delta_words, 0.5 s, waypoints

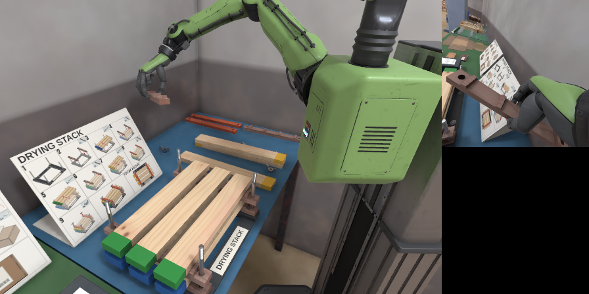R -226 302 883, 2 97 -22, -91 -7 -41, 26, tips 15 25 124, 24 66 126, 6 67 125, -10 43 56. Base. Camera 609, 1 50 87, 100 -3 0

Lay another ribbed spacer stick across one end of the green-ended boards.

R right 1 down 7 near 1 tipaway 0 close 15t502520494i499489497m499491497r500500500 B500500500
